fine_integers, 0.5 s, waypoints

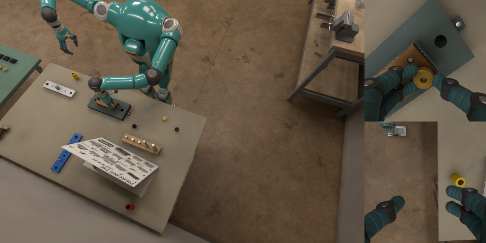R 294 -372 1068, 1 0 -100, 100 0 1, 53, tips 0 -36 145, 12 34 146, -12 34 146. L 528 5 937, 2 0 -100, 68 74 1, 16, tips 0 17 145, 12 -16 146, -12 -16 146. Base. Camera 879 661 1983, -36 -17 -92, -38 93 -2
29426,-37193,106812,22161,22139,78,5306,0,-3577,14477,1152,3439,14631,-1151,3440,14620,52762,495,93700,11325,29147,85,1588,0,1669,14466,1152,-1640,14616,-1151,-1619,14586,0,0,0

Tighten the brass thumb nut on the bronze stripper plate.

29431,-37206,106790,22158,22134,84,5322,0,-3568,14474,1151,3549,14634,-1151,3549,14623,52837,309,93700,25629,17812,140,88,0,-891,13146,1151,560,13716,-1152,303,13754,49,0,1
